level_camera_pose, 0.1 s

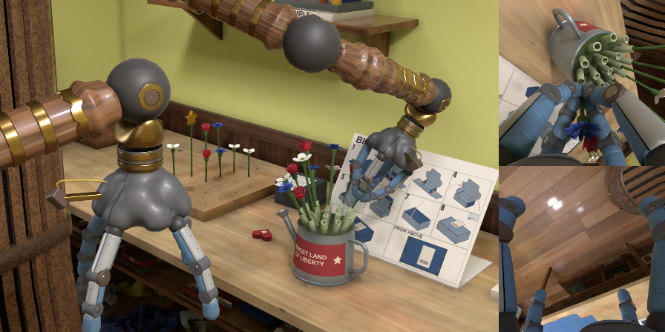R -138 489 855, 0 100 0, 49 0 87, 195, tips 0 -110 179, 109 0 179, 0 109 179, -109 0 179. L 283 613 1534, -51 86 0, -45 -27 -85, 0, tips 0 9 179, 10 0 179, 0 -11 179, -10 0 180. Camera 816, 1 34 94, 100 -2 0
R466622464500600500549500587195t500500500i500500500m500500500r500500500 L571653634449586500455473415000t500500500i500500500m500500500r500500500

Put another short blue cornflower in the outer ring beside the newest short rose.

L569655634t500491495i486500492m500512493r514502492
